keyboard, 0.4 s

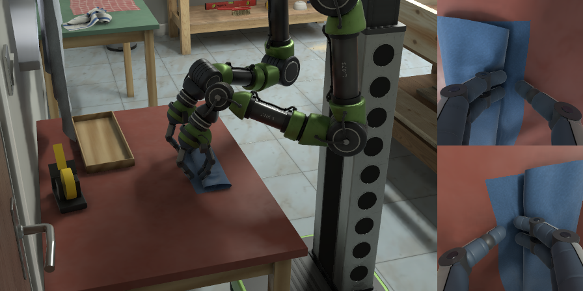R -114 869 1663, 0 100 0, 97 0 25, 10, tips 0 -14 145, 12 13 147, -12 13 146. L -73 869 1508, 0 100 0, -97 0 -25, 10, tips 0 14 146, 12 -13 147, -12 -13 147. Base. Camera 1650, -1 46 89, 100 1 0

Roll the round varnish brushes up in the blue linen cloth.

R> d14 r27 w4 k3 j11 x1 index 0 -2 0 L> d15 r27 w4 k3 j11
